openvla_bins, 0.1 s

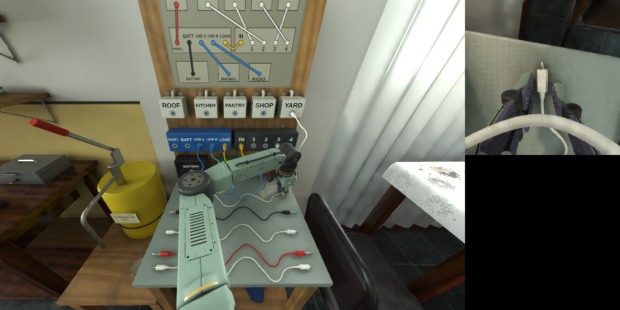R 247 175 754, 14 73 67, 17 65 -74, 24. Base. Head 0 33. Camera 579, 0 -84 -54

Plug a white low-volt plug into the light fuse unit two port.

128 128 128 129 128 128 50 128 128 128 128 128
